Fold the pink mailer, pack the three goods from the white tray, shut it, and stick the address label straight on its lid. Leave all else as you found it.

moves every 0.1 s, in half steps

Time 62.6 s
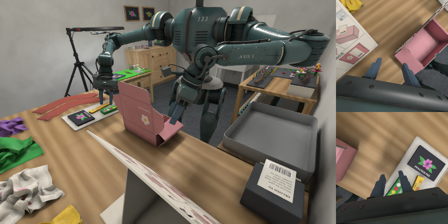C531 R418595427487595473401487499036e410529514 L501576360462592494503508600057e597523369

R600480509475564498494 L516516522492444487500
R597484491473560500500 L512518521494446494500
R591490470470554501500 L509522519497448501500
R583500442463544503500 L496530520507454517500
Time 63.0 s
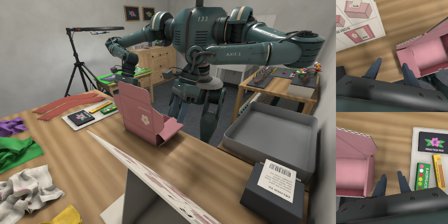C531 R439592426473589463411491544030e412537507 L503580365473593475463514592057e594525368

R570512424460534506500e531570407 L484534518513458533500
R549530432469524505500 L479536514516462543500e529538513
R525548449480516504500 L476536516515464545500
R503566465 L476536516515464547500
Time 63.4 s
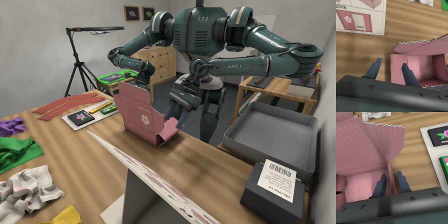C531 R451598411461578451422500563030e419551492 L499588368454585474437490577057e599534371

R490576478 L478534516515466545500
R488566486 L483528514512472535500
R490546491498500499478 L487520508509480526500
R495526496 L492510504504488514500
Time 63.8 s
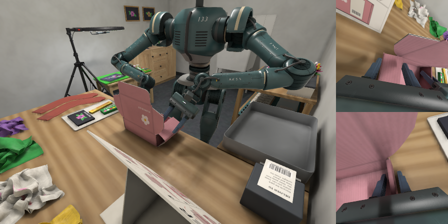C531 R449611408460577450422501563030e422556491 L495594371439573470429467562057e603544376

R500512500 L497504501501496504500
R500510500e499496496 L500500500
R500516500
R499518502
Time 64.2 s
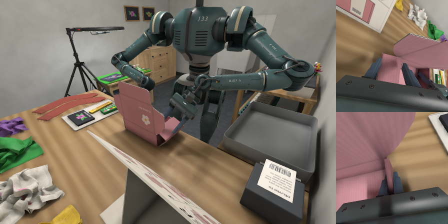C531 R449613407460577449422502563010e422556491 L495594372437571468429463559057e604545377

hold
hold
R499518502
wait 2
L497500497
L497502497
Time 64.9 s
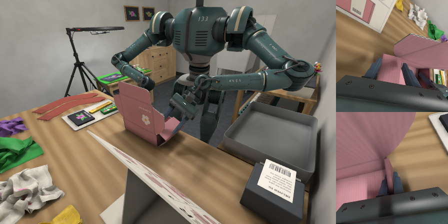C531 R449613407460577449422501563009e422556491 L495595371437571468429463559057e603545377

hold
hold
hold
L501530498506498506504
L497554501511496512500
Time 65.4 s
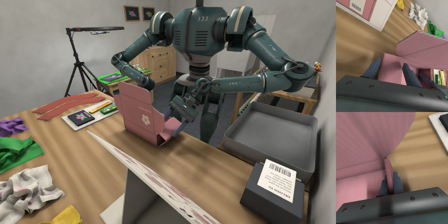C531 R449613407460577449422502563009e422556491 L494597371436570469429461558060e604547378

R499518502502500501500 L487542508
L473514519499500497495
L470502522487500481500e442510490
L470504522475500467495e417506484
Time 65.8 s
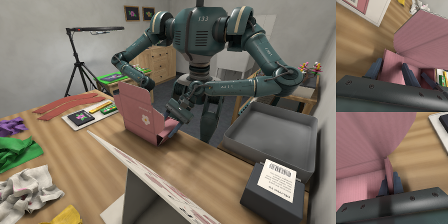C531 R448613407460577450422501563009e422556491 L491602375438571468428463558056e598551378

L477512514470500461500
L489520503470500461500
L497534495477500467500
L499552491484500476500
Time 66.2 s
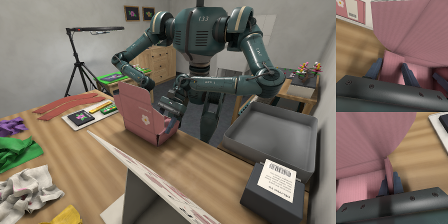C531 R448613407460577450422501563009e422556491 L487601377455575451423494563054e583552377

L500570487493498483500
L501584484499498485490
R495506494 L495506494501500498500
hold
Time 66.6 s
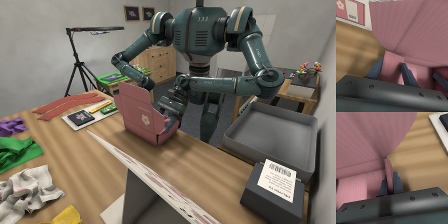C531 R448613407461577450422501563010e422556491 L487600377454574451423494563051e583553377

L495508494499500496503
hold
L498508499
hold
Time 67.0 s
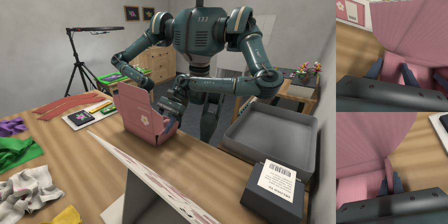C531 R448613407460577450422501563009e422556490 L487600376454574450423495563054e583553377

hold
hold
R500510500 L503508497520500515500
R500514500 L508506494540500534500
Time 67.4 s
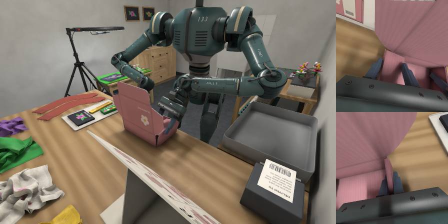C531 R448613407460577450422501563009e422556491 L487601376448574458424482562054e586553377

R500518500 L516502488544500541500e592490506
R500520500 L514502488539500542500e582488511
R500522500 L509504490524500529500
L504504493512500514500
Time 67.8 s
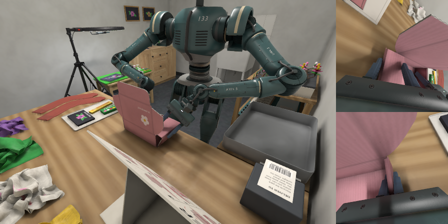C531 R448613407460577450422501563010e422555491 L490602374430567475433450554054e602551379

hold
hold
hold
hold
L501502498
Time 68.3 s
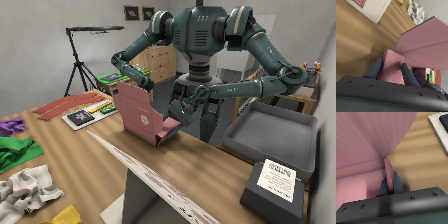C531 R448613407460577450422501563009e422556491 L490602374429566476433448554054e603551380

hold
hold
hold
R500522500500500500505 L491502503499500502500
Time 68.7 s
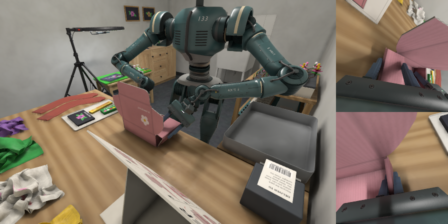C531 R448613407460577450422501563009e422556491 L490602374429566476433448554054e603551380

L482500511501500503497
L479502514500500500500
L479502514
L484504510497500497500
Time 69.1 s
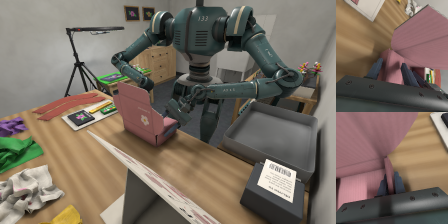C531 R448613407462578450422502563014e422555491 L487601377429566475434448554051e600554380

R496516499499502504494 L490506505
L493506502497502497500
R496516499 L495506503499502496500
R499516497497500503500 L495504503501500498500
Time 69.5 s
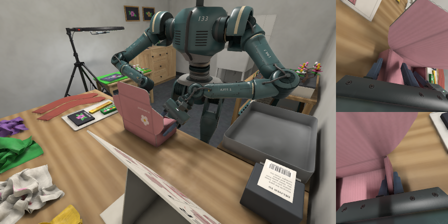C531 R448614407461578451422501563010e422555490 L486602377431567473432452556051e598554380

hold
hold
hold
hold
L496512501487502481500
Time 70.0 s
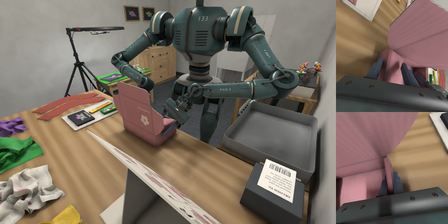C531 R448614407461578451422501563010e422555490 L486602377431567473432452555052e598554380

L496520499470502461495
L495524496463502457500e424498489
L495528494467500460496
L499532491475500467500
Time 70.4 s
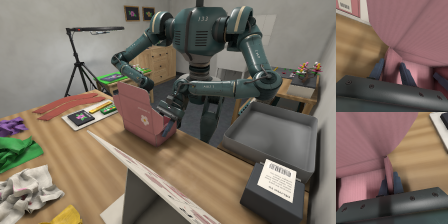C531 R448614407461578451422501563010e422556490 L485607377455576454423492563043e583555378

L499534491484500478500
L501528490491500489500
L505522491497500495489
L507516490
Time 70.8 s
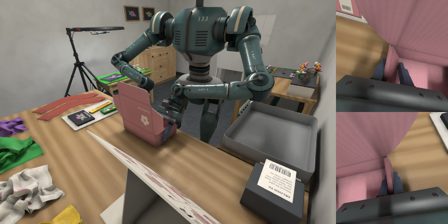C531 R448614407461578451422501563010e422556490 L486612375461577449423502563032e578556379

L510510488502500501490
L510506488500500500486
L507504492500500500490
L504504495500500500490
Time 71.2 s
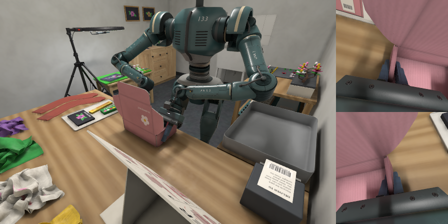C531 R448614407461578451422501563010e422556490 L487612374460577450423501563015e580556379

hold
hold
hold
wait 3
L499508497
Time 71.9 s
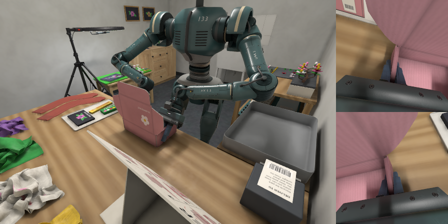C531 R448614407461578451422501563010e422556490 L488612374461577449422502563009e581556379

L501514498
L501520496497500497500
L504526495496500492500
L504532493493500489500
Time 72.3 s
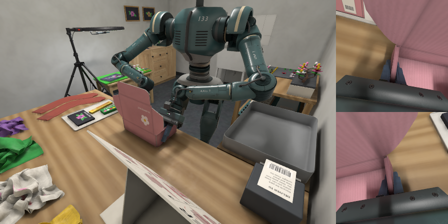C531 R448614407461578451422501563010e422556490 L488613374461576448423504563010e580556379

L506536494491500489504
L506538494
L506540494496498492500e488506505
hold
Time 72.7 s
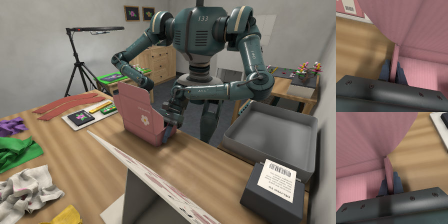C531 R448614407462578451422501563009e422556490 L488614374465578447424509564015e578556379

L504538493
hold
L502536492
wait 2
L502540492
L502544492
L502546492
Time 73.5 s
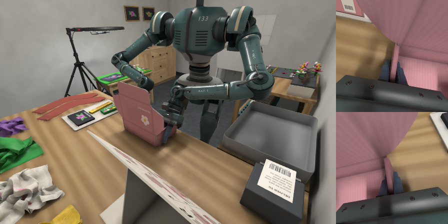C531 R448614407462578451422501563009e422556490 L488614374466578448424509564014e578555379

R497504497500500500500 L497504495500500500500
hold
hold
hold
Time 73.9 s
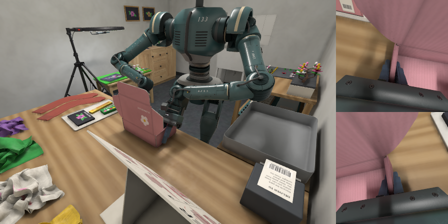C531 R448614406462579452422501563010e422555490 L488614373466580450424509564014e578555379

hold
R500504500499500502500 L500504500497500501514
L502502501497500501516
L499492502498498512500
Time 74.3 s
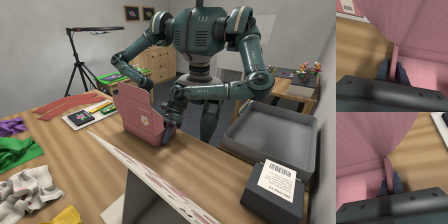C531 R448614406462579452422501563009e422555490 L488614373466579449424509564024e578555379

L495486503500496519500
L495488503500498515500
hold
L500500500499500502500
